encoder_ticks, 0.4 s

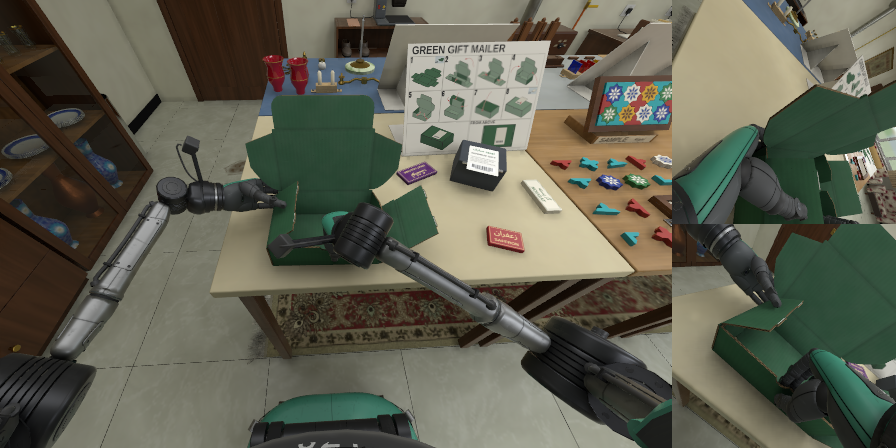R joints 34 25 -53 125 9 -94 53, 418 -16 844, 0 2 -100, 99 13 0, 0, tips 15 39 124, 20 52 125, 4 50 124, -13 48 122, -27 50 109. L joints 31 28 -19 82 94 -62 40, 549 82 882, -25 -96 -11, -87 17 47, 89, tips 15 4 125, 21 -100 126, 4 -101 125, -13 -101 122, -28 -101 104. Torso joints 236. Base. Head -3 43. Camera 138 -4 1282, 63 -4 -77, -5 -100 1
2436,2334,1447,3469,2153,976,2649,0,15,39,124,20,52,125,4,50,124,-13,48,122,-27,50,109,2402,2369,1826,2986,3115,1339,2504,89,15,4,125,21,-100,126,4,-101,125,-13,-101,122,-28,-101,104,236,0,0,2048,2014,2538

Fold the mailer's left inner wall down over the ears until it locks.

2431,2337,1444,3462,2152,986,2650,0,13,70,109,19,29,113,5,46,122,-12,45,121,-27,51,109,2355,2371,1825,3047,3056,1431,2518,70,15,-2,126,21,-98,127,4,-99,125,-13,-101,122,-28,-102,104,236,0,0,2048,2016,2539
